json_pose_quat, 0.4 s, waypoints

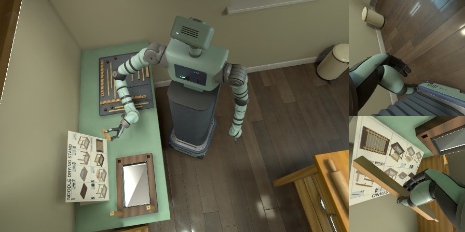R 512 -397 1019, 59 -73 34, 76 35 -55, 17, tips 12 25 106, 18 53 104, 3 56 106. L 39 354 555, 5 -40 -92, 79 -55 28, 30, tips 13 -18 104, 17 -61 105, 3 -60 105. Base. Camera 754 250 2300, -36 -21 -91, -38 92 -6
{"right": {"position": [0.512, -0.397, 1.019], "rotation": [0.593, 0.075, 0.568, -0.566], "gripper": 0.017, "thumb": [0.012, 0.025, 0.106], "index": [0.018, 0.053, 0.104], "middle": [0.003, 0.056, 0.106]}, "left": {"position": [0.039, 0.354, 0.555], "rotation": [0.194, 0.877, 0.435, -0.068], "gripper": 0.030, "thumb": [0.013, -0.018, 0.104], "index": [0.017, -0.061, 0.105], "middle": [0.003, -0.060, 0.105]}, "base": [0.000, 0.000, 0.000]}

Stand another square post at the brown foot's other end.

{"right": {"position": [0.571, -0.347, 1.010], "rotation": [0.628, 0.281, 0.595, -0.416], "gripper": 0.002, "thumb": [0.013, 0.033, 0.104], "index": [0.018, 0.047, 0.103]}, "base": [0.000, 0.000, -0.001]}
